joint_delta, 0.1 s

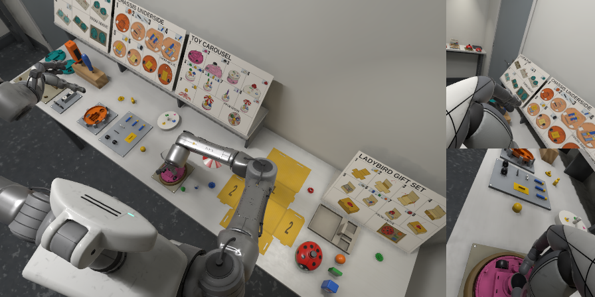R joints 65 19 -81 87 -128 56 -142, 480 130 856, -14 -12 -98, 63 76 -18, 11, tips 17 31 122, 18 68 123, 7 48 69, -11 45 62. L joints 11 81 38 133 -116 96 -70, 484 407 1347, 69 -35 -63, -47 -88 -3, 104, tips 9 10 133, 25 -112 135, 6 -113 135, -11 -113 131. Torso joints 824. Base. Camera 54 -218 2015, 46 12 -88, 33 -94 4

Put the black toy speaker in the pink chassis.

R497499497495498495497489t499505498i500497499m500500500r500500500 B500500500
